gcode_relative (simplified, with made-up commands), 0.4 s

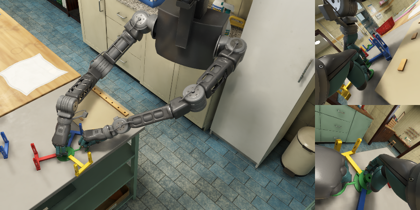R 713 -296 30, 1 0 -100, 98 18 1, 19, tips 2 31 121, 25 61 123, 7 70 124, -10 43 56. L 648 -243 12, 34 -32 -89, -50 74 -46, 0, tips 21 -44 80, 18 -42 122, 6 -44 75, -10 -40 67. Base. Camera 1269 327 1149, -66 -24 -72, -41 91 8

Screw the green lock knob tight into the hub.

T1 G91 G1 X0.2 Y2.2 Z0.5 A-0.9 B0.3 C-16.4 S3.5
T1 M100 (thumb) 0.1 -2.1 0.5
T1 M100 (middle) -0.1 1.5 0.7
